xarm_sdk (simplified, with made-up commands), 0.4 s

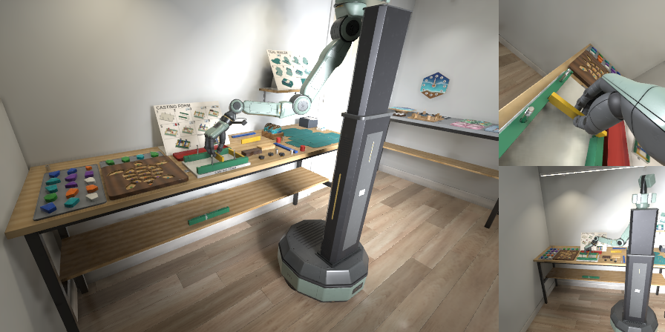R 283 633 66, 6 6 -100, -7 100 6, 5, tips 20 42 149, 31 66 150, 9 65 149, -14 52 67. Base. Camera -779 1112 488, 77 -50 -39, -54 -84 1
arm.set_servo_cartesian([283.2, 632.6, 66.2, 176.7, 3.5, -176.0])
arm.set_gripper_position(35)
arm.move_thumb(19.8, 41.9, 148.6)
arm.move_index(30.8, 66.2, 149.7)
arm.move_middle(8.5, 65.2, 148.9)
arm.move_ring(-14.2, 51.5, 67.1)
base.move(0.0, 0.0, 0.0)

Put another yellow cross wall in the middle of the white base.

arm.set_servo_cartesian([283.0, 633.5, 46.2, 179.1, 2.3, -176.4])
arm.set_gripper_position(0)
arm.move_thumb(19.9, 58.5, 143.4)
arm.move_index(28.7, 58.0, 146.8)
arm.move_middle(7.4, 55.5, 143.7)
arm.move_ring(-14.3, 51.6, 67.0)
